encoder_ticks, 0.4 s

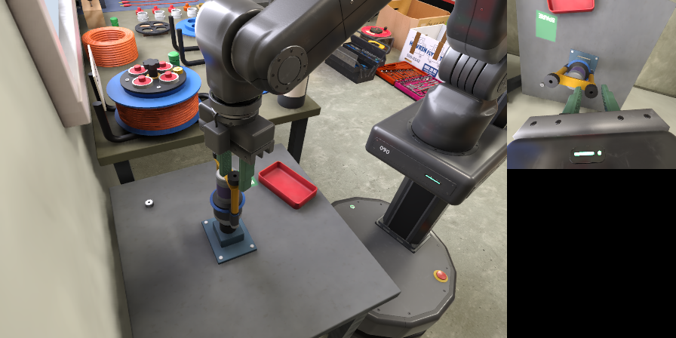R joints 5 44 75 0 61 168, 607 -112 910, 0 0 -100, -12 99 0, 37. Torso joints 429. Base. Camera 818 179 1265, -47 -55 -69, -78 62 4
2104,2547,2904,2049,2737,3962,37,429,0,0,2048

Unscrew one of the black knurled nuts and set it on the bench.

2104,2547,2905,2049,2737,3961,0,429,0,0,2048
